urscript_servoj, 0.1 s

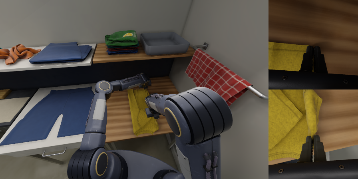R joints -62 48 -38 109 -6 40 14, 414 -44 847, 16 -20 -97, 36 -90 24, 3. L joints 11 76 51 59 -95 57 75, 729 86 811, 51 -1 -86, 36 -91 22, 3. Torso joints 454. Base. Head 14 46. Camera 52 21 1469, 67 17 -72, 25 -97 0
servoj([-1.0876, 0.8395, -0.6660, 1.8964, -0.1130, 0.6925, 0.2425]) # right
rq_move(248) # right
servoj([0.1893, 1.3196, 0.8963, 1.0354, -1.6551, 1.0006, 1.3044]) # left
rq_move(249) # left
set_torso([0.454])
set_base([0.000, 0.000, 0.0000])
set_head([0.2508, 0.7979])

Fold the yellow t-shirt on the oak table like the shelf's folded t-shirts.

servoj([-1.1673, 0.8974, -0.6636, 1.8686, -0.1095, 0.7246, 0.3167]) # right
rq_move(254) # right
servoj([0.2590, 1.2900, 0.9098, 1.1123, -1.6564, 0.9480, 1.3268]) # left
rq_move(255) # left
set_base([0.000, 0.000, -0.0003])
set_head([0.2479, 0.7985])
